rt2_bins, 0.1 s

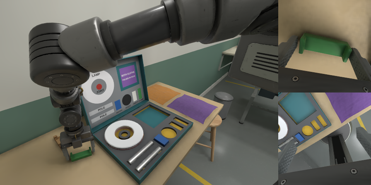R 455 36 460, 0 0 -100, 0 -100 0, 110. L 380 617 25, 0 0 -100, -2 -100 0, 94. Base. Camera -101 573 546, 80 -39 -47, -43 -90 2

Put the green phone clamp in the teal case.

0 128 128 128 128 128 128 0 128 128 128 128 128 128 49 128 128 128
